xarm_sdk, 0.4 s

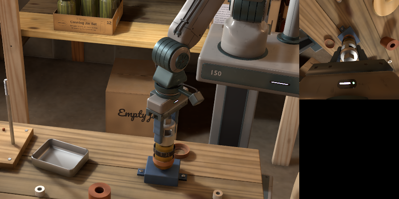R 556 -145 140, 0 0 -100, 91 -41 0, 47. Base. Camera 1580 42 879, -83 -19 -52, -25 97 5
arm.set_servo_cartesian([556.2, -144.8, 139.5, 180.0, -0.3, 65.6])
arm.set_gripper_position(361)
base.move(0.0, 0.0, 0.0)

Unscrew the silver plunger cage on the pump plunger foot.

arm.set_servo_cartesian([556.4, -144.9, 140.6, 179.5, 0.0, 115.8])
arm.set_gripper_position(279)
